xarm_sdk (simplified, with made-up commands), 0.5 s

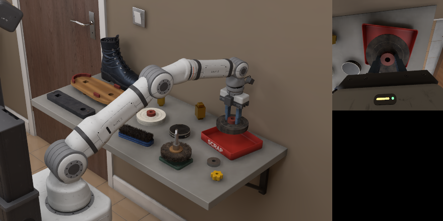R 771 -129 117, 0 0 -100, 1 -100 0, 39. Base. Camera -727 -1241 1169, 62 62 -48, 71 -71 1
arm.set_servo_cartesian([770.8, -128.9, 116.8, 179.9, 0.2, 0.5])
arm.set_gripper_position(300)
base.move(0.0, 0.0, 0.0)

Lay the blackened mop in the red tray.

arm.set_servo_cartesian([774.7, -130.4, 84.1, 180.0, 0.2, 0.7])
arm.set_gripper_position(224)
base.move(0.1, 0.0, 0.0)
